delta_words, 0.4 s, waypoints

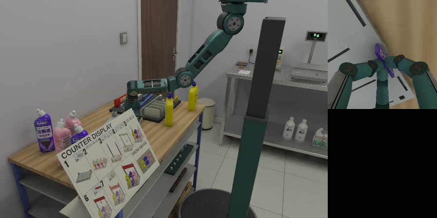R -162 651 1253, 3 100 -2, 33 -3 -94, 0, tips 0 -6 151, 11 6 152, -5 3 151. Base. Camera 718, 1 41 91, 100 -2 0

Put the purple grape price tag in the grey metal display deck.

R down 8 near 1 tipaway 1 open 18t500518488i473484479m525486481 B500500500
